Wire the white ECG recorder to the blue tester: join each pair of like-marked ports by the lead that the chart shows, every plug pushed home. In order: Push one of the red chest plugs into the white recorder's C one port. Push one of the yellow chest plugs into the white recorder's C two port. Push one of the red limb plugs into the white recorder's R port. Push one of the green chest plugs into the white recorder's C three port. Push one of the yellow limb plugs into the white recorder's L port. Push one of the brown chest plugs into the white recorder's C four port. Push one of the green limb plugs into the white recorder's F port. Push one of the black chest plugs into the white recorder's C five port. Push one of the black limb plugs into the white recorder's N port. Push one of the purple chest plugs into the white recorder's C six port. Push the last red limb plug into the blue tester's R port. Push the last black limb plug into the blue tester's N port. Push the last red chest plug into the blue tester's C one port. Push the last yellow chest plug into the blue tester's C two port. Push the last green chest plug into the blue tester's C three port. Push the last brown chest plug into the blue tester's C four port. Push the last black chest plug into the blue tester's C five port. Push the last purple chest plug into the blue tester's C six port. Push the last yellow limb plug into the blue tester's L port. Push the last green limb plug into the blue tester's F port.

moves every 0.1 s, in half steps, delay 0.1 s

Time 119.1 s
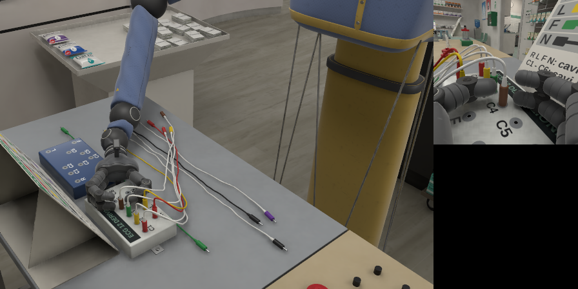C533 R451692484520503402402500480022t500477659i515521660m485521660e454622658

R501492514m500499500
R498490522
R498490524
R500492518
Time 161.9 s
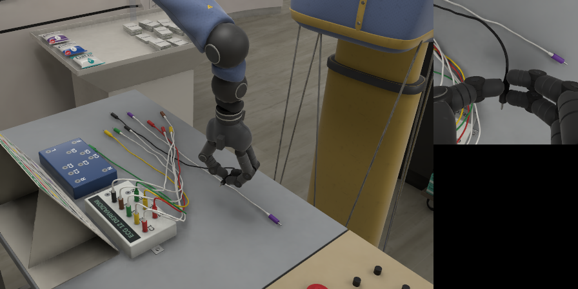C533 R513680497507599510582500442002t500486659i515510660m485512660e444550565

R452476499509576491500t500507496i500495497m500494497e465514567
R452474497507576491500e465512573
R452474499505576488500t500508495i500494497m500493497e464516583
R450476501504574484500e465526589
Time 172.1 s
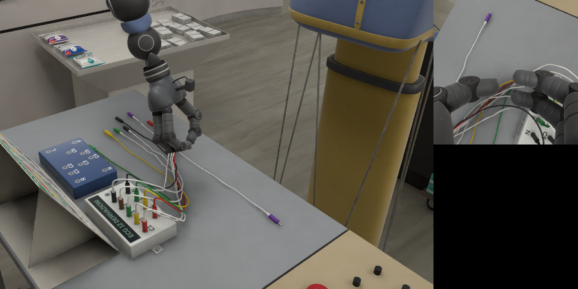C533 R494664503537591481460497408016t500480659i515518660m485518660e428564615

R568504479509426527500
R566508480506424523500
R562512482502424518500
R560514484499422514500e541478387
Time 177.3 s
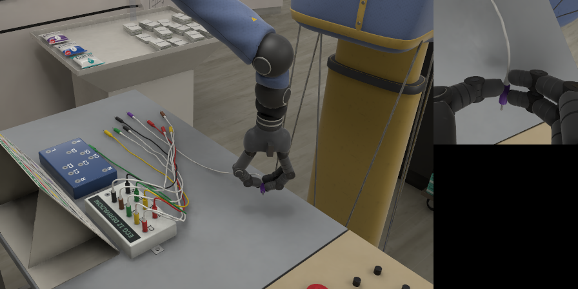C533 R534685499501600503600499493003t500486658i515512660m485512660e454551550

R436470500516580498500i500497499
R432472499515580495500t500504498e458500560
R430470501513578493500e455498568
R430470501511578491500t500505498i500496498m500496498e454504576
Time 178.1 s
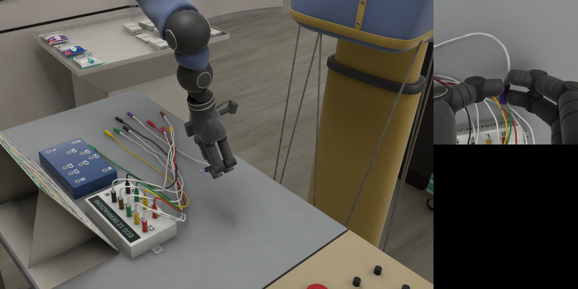C533 R504674499525596508532500405003t500487658i515511660m485512660e436553582

R415480502505576474500t500507496i500494497m500493497e459530627
R407484503499574468500e464540641
R403488503496572463500e471544648
R399490502488568461500t500508495i500493496m500492496
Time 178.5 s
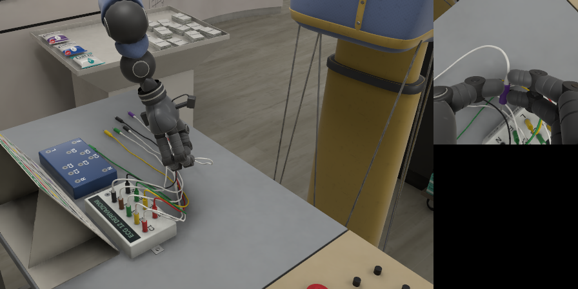C533 R485670499546588490478501402003t500487659i515511660m485512660e428560610

R397494502482566458500
R397496504476566459500t500510495i500492496
R401498504471564463500
R409498505469560469500t500511494i500491495m500491495e522558641
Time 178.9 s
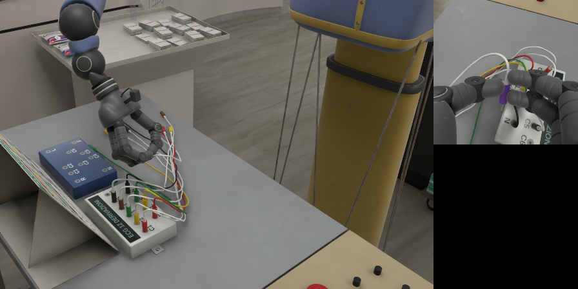C533 R463669499556569454436501424002t500487659i515511660m485512660e429573643

R415498502468556475500e526544623
R426502501466552479500t500512493i500490495m500489495e530546605
R440510500466546481500e534556588
R452518501464542482500t500513492i500489494m500488494e537566570
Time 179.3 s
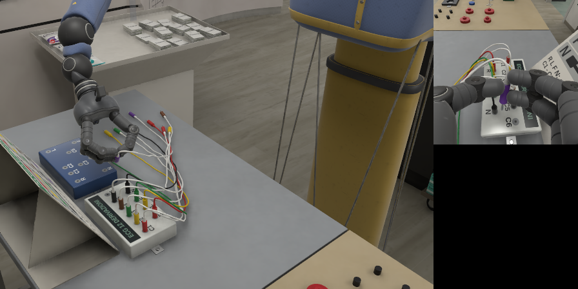C533 R446669499543548423412501452002t500487659i515511661m485512661e434582664

R464526500463538484500
R480540502461530486500
R496550500459524488500t500514491i500488493m500487493
R504554498461520490500
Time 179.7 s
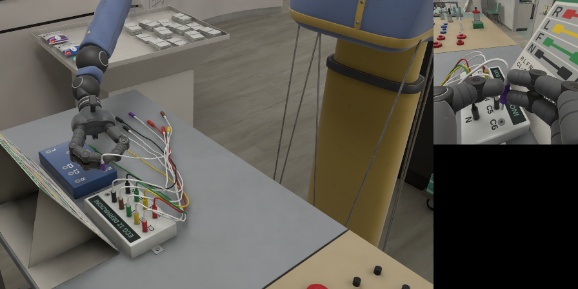C533 R439676499528522407404501471002t500487659i515511661m485512661e442597671

R508550499465516493500t500515490i500487492m500486492
R510536499472512495500
R510518499t500516489m500485492
hold
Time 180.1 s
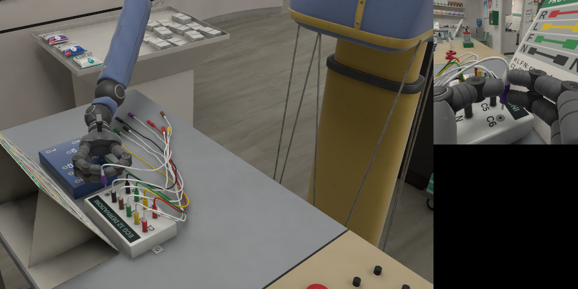C533 R439683499522504402402501478002t500487659i515511661m485512661e450612670

Rt500517489i500486491
hold
Rt500518488i500485491m500484491
hold
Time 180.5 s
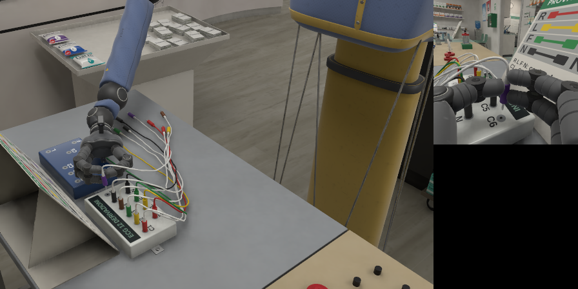C533 R439683499521503402402500479002t500487659i515511661m485512661e451613670

R506498499
Rt500519487i500484490m500483490
R504498498
hold
hold
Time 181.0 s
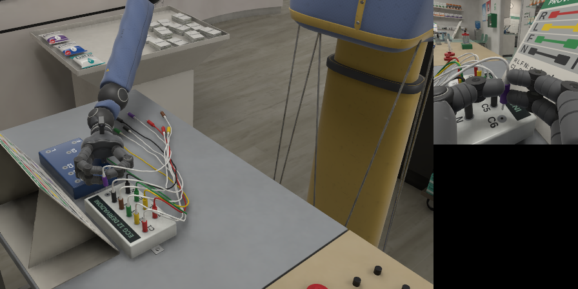C533 R439683498521503402402500479002t500487659i515511661m485512661e451613670

R502506504
R501516508
R504516504e503508490
R504510496
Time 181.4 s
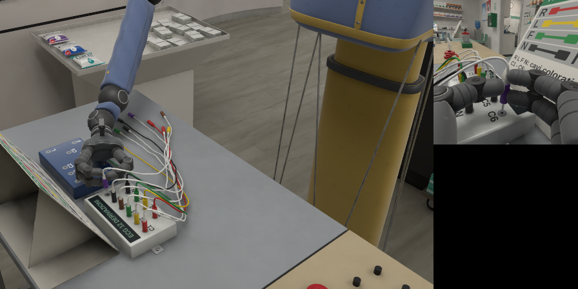C533 R439686499521503402402500479002t500487659i515511661m485512661e451614669

R503506492
R503508492
R502506496
R504506502500500502500
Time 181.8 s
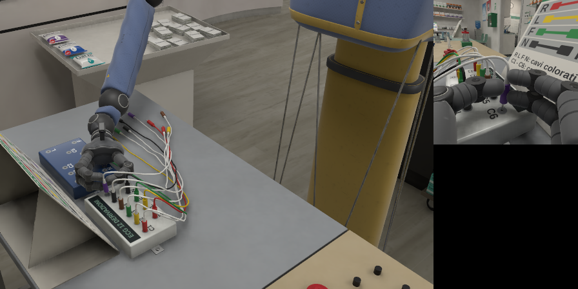C533 R439688498521503402402500479002t500487659i515511661m485512660e452615668

R505508509499500506500
R505506511497500508500
R503504510
hold
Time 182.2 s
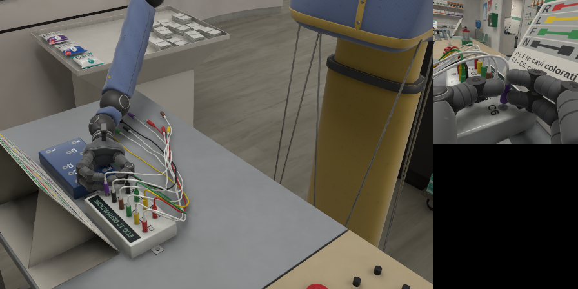C533 R440689499521502402402496479001t500487660i515510661m485512661e452616668

R502500504
hold
R502500504
R502506504
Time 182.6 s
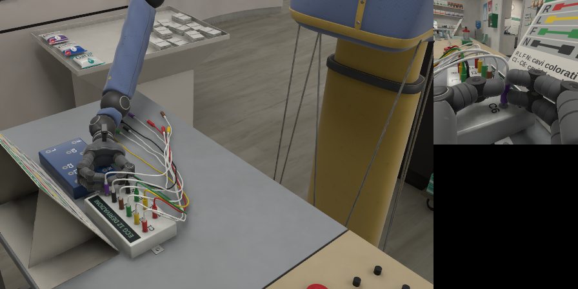C533 R440689499521502402402496479001t500487660i515510661m485512661e452616668

R502512504
R502516504
R502518504
R502520504
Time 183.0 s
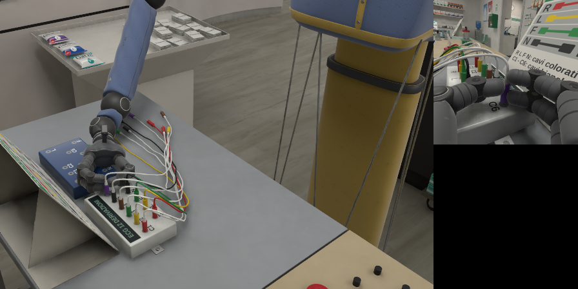C533 R440691499521502402402496479001t500487660i515510661m485512661e453617667

R500516504
R502516504
R502514504
R501508506
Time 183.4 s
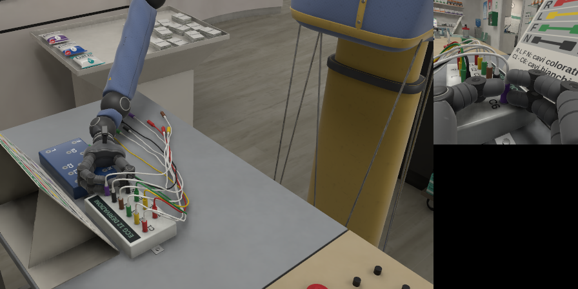C533 R440691499521503402402496479001t500487660i515510661m485512661e453617667

R501502506
R502500504
hold
R502500504
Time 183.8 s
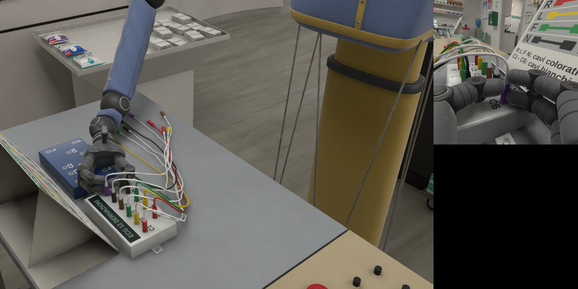C533 R440691499521503402402497479001t500487660i515510661m485512661e452616668

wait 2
Rt500513491i500490493m500488493
Rt500500497i500501497m500499497
Rt500491501i500509499m500507499
Rt500490501i500511499m500509499
Rt500491500m500509500
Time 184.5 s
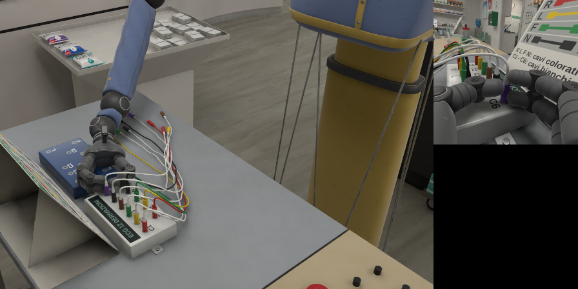C533 R440691500521504402402496479009t500483659i515514659m485515660e452616668

Rt500496499m500504500
Rt500500499i500501500
R502498502
R499496512
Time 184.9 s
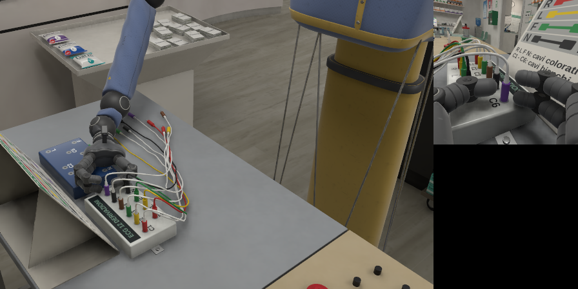C533 R440691500521504402402496479021t500478659i515521660m485521660e452616668

R498492520
R498490524
R498490522
R499492514e498494504
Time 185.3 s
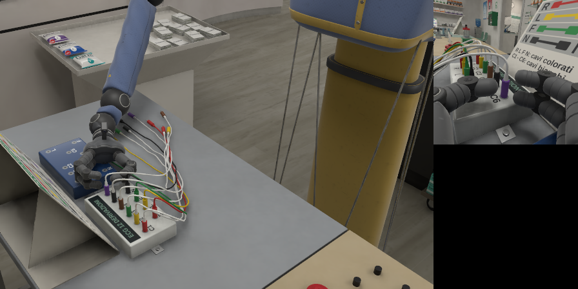C533 R439690504521503402402496479020t500478659i515521660m485521660e452615672

hold
hold
hold
hold
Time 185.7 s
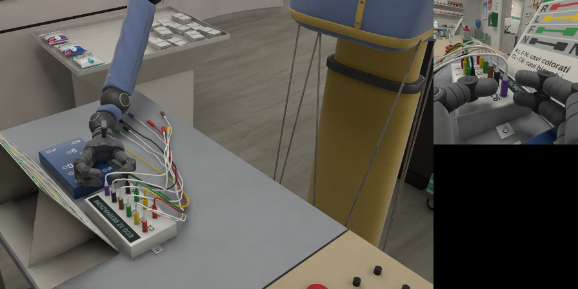C533 R439690505521503402402496479020t500478659i515521660m485521660e452614671

hold
R502496502
hold
hold
R502498500
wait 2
R501468508510500503500t500502499
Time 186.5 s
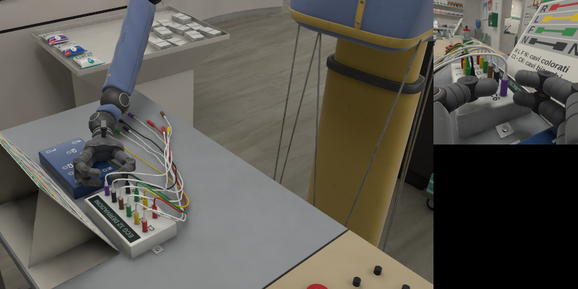C533 R438690505521503402402496479020t500478659i515521660m485521660e452614672

R498438516520500506500t500505498i500497499m500497499
R495406526529500507500t500502499i500499500m500499500
R497396532537498508500t500504498i500496499m500496499
R491406533541490512500t500499501i500499501m500499501
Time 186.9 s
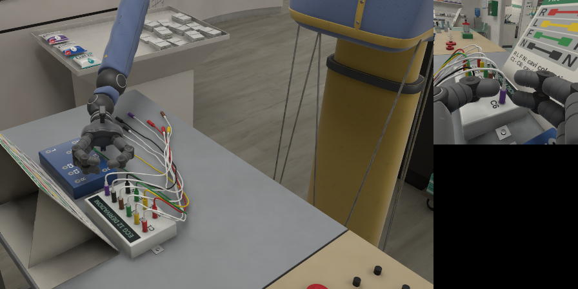C533 R438677509520518404402497479015t500481657i515519659m485520659e445594683

R489432533541480512500t500501500i500498500m500498500
R487448533541474510500t500498502i500501501m500500501
R485462535541470514500
R482478536541466516500
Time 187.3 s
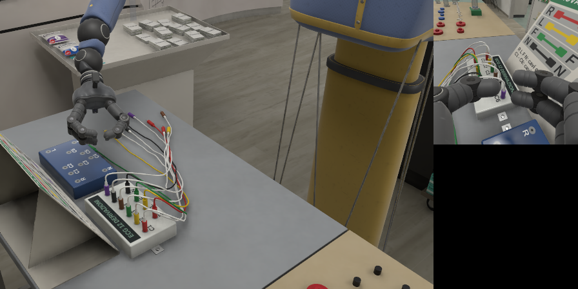C533 R435664516529546416406496465014t500481658i515518660m485518660e439575684

R482488536540462518500t500499500
R482490536540460520500
R482488536542460524500
R484490539541456528500
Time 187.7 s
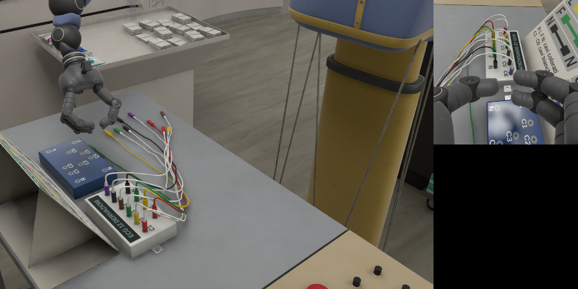C533 R431664525539570441419496442016t500480659i515519660m485518660e432566673

R482494544541448534500
R481498550538440540500e472450397
R479504552532434541500e477450405
R481512552524428539500
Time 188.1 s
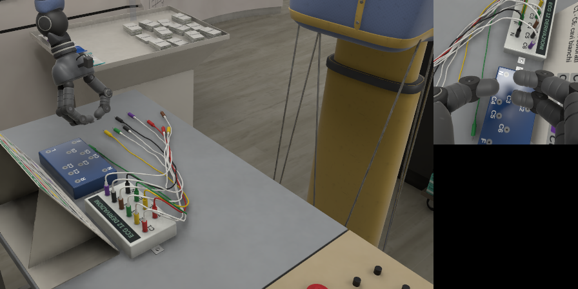C533 R427664536534591475447497415016t500480659i515519660m485518660e427557656

R481520554517424534500
R481526554511422529500
R481532554506422525500
R483534553502420520500e500490502
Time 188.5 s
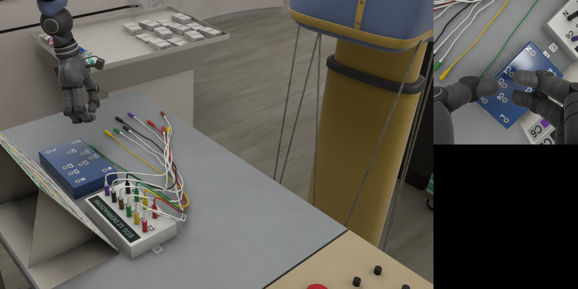C533 R422670548518598498500498400016t500480659i515519660m485518660e426553651

R483536553498420518500e501494514
R483536551496420518500e503496528
R483540553492422515500
R485544549491432511500
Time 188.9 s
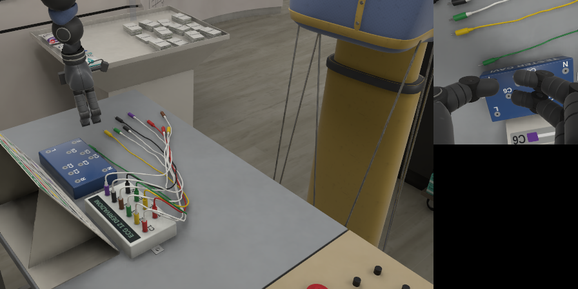C533 R417678559505600503556500417016t500480659i515519660m485518660e427552657

R493552531495458508500
R499552512498482504500e505532509
R502532500
hold
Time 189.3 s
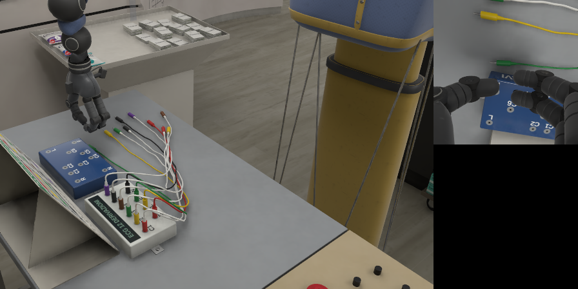C533 R415689564501600500576500435016t500480659i515519660m485518660e428556660

hold
hold
R504496500
hold
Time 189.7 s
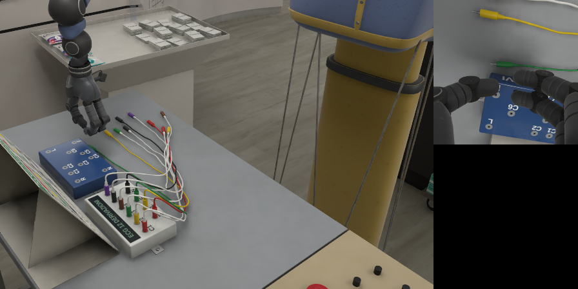C533 R415690564500600500576500435016t500480659i515519660m485518660e428556661

R510512499
R524532500
R534550503
R538560504500498502500
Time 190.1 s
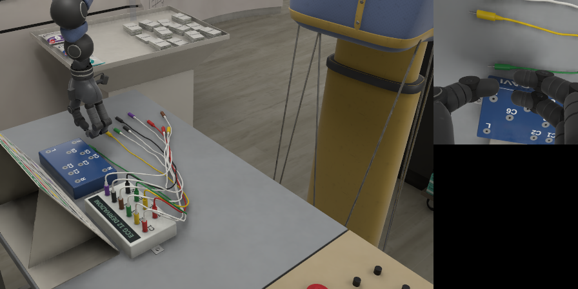C533 R418695564501600500576500435016t500480659i515519660m485518660e428559659

R530556503
R518542502
R508532503
R504528500
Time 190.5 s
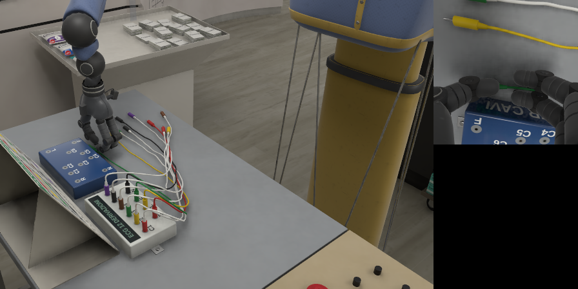C533 R423706565500600500576500435016t500480659i515519660m485518660e429565657

R502518500
R502506500
Rm500502502
hold
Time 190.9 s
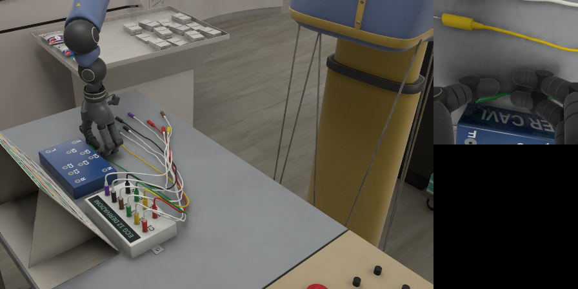C533 R423709565500600500576500435015t500480658i515518660m485517658e429566657

Rm500502503
R500498502m500503503
R498490504m500503504e498492500
R491486511e499490508
R480488520e501492514
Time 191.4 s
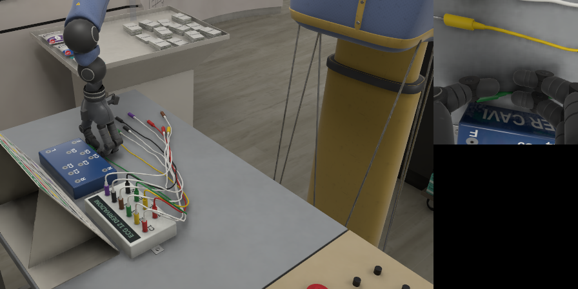C533 R422708565500600500576500435016t500480658i515519660m485519661e429565658

R471492529e502492518
R467494531m500499499
R465496531
R467498531m500498498
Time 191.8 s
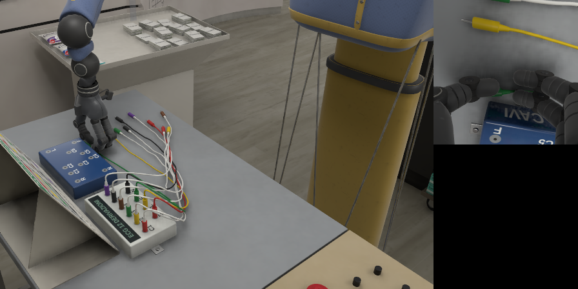C533 R415707571500600500576500435017t500480658i515519660m485520662e429563662

R467496531
R467496531
R465496531
R467496531
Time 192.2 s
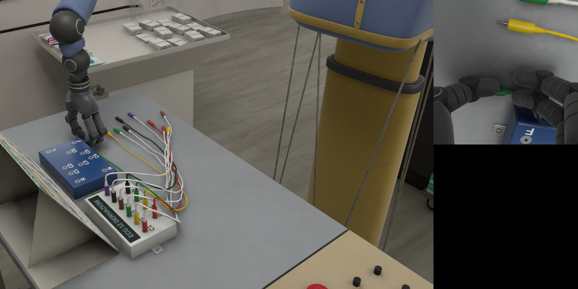C533 R408707578500600500576500435016t500480658i515519660m485519660e430562667

R467496531
R467498533e501494510
R469492529
R474484524
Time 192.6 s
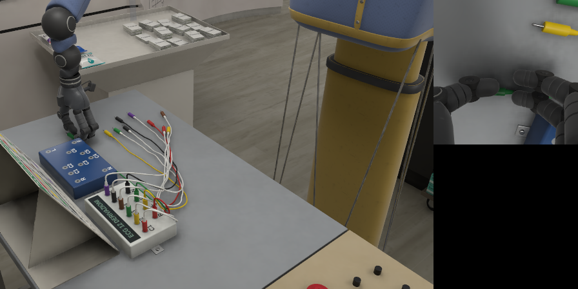C533 R401707583500600500576500435016t500480658i515519660m485519660e430561669

R485472515m500499499
R498460504
R504462498m500499500
hold
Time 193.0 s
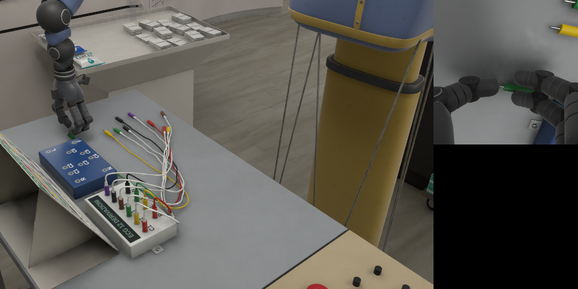C533 R397701587500600500576500435016t500480659i515519660m485518660e431558673

R504494498m500500501
hold
hold
R502492500
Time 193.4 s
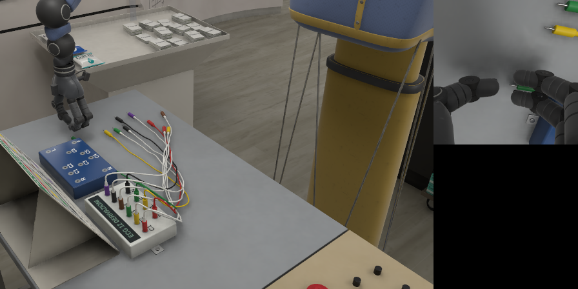C533 R397700586500600500576500435016t500480659i515519660m485518660e431557673

R504468500
R504446500500504500500
R504440496500522500500
R505450492500544500500
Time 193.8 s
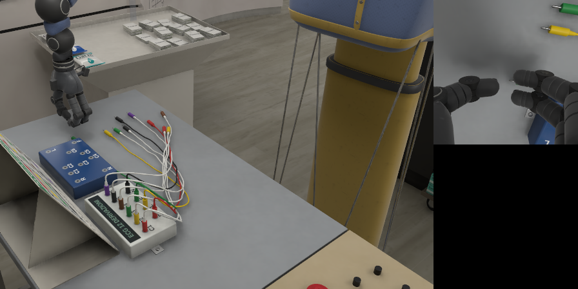C533 R397693586500600500574500433016t500480659i515519660m485518660e431555676

R507470489500562500500e497496492
R507490487500570498500
R508496485500572498500
R507498487500574500500
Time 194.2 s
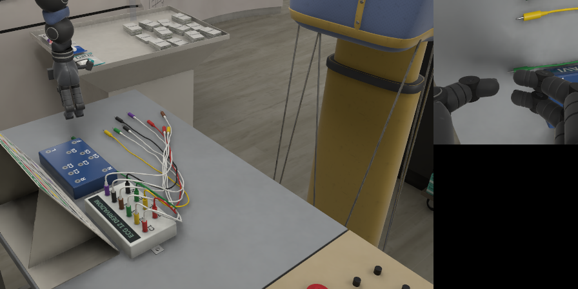C533 R398688584500600500537500407016t500480659i515519660m485518660e431555675

R507496487500574500500
R509496489500574500500
R507496489500574500500e497506488
R508496485500574500500
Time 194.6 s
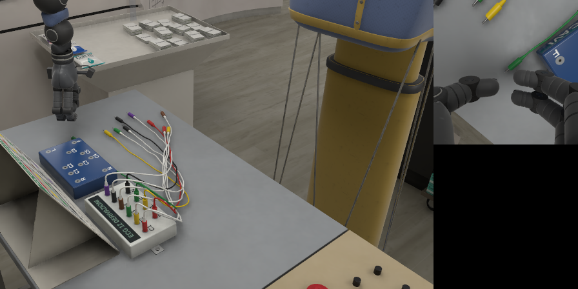C533 R399688581500600500483500401016t500480659i515519660m485518660e431557674

R508498485500568500500
R507498489500558500500
R507498495500542500500
R504496496500524500500
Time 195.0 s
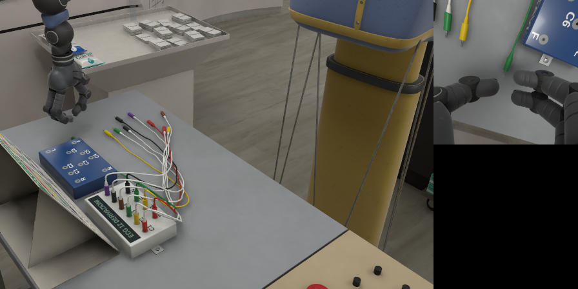C533 R400689578500600500440500420016t500480659i515519660m485518660e431559673

R504496498500510500500
hold
hold
hold
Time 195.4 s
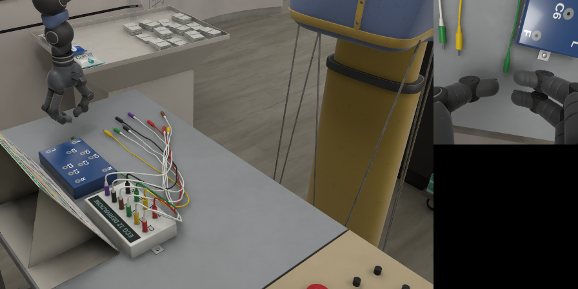C533 R400688578500600500434500425016t500480659i515519660m485518660e431559672

R500524504500504502500
R497554506500510502500
R497574506500512500500e500532478
R495574506500512500500e500528478
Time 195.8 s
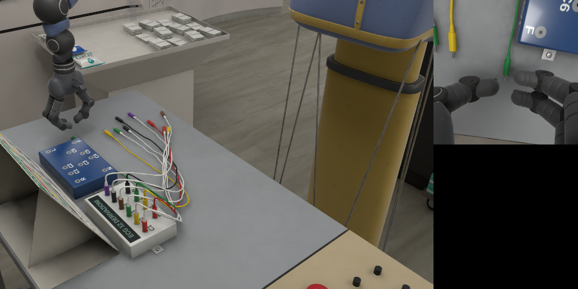C533 R399698579500600500430500428016t500480659i515519660m485518660e431563670

R500560504
R504540504
R517518514
R528502521
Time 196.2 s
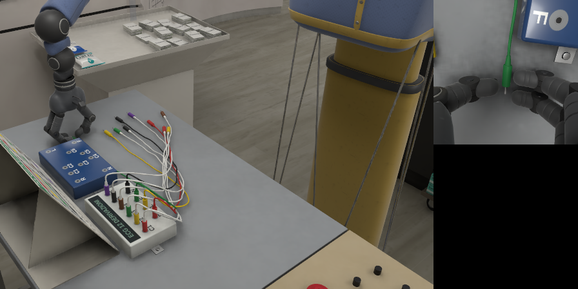C533 R400709580500600500428500431016t500480659i515519660m485518660e431567668

R532496525
R532498525
R532498523
R530494523
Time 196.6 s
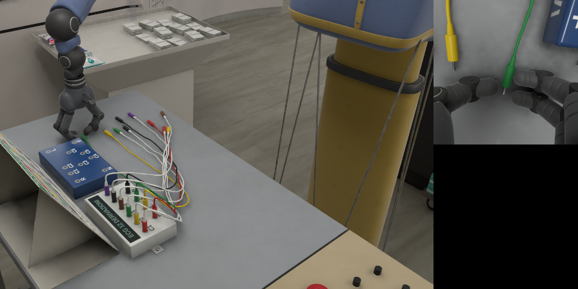C533 R406708586500600500428500430016t500480659i515519660m485518660e433566675

R521472516
R513448509
R508436503
R504444502
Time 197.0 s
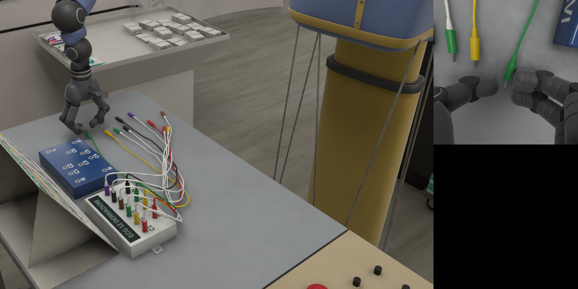C533 R409700588500600500428499430016t500480659i515519660m485518660e434562680

R504464500e498484502
hold
R502496498
hold
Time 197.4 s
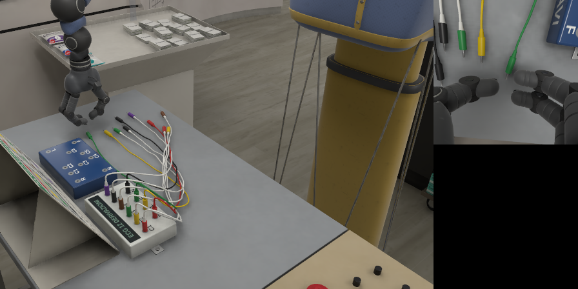C533 R409696588500600500428500430016t500480659i515519660m485518660e434560681

hold
hold
R504468500
R510438503
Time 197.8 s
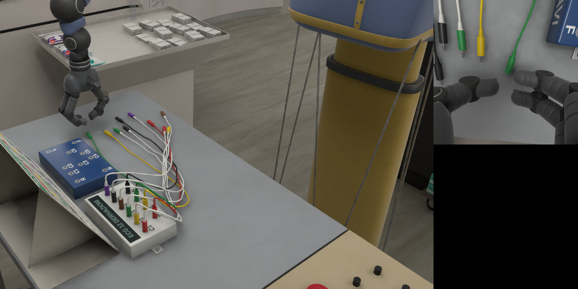C533 R409694588500600500428500430016t500480659i515519660m485518660e434559682

R537420514500504500500
R570418527500506500500
R595426537500508500500
R614444545502510498500
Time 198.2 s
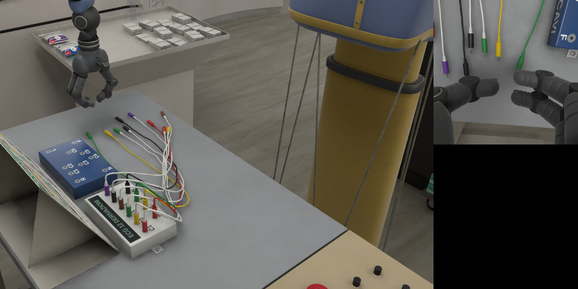C533 R421678593499600499425499433016t500480659i515519660m485518660e438553693

R620484548502510498500
R618520546502510498500e518496540
R608550543500508498500e514502523
R593558535500508498500e511512515
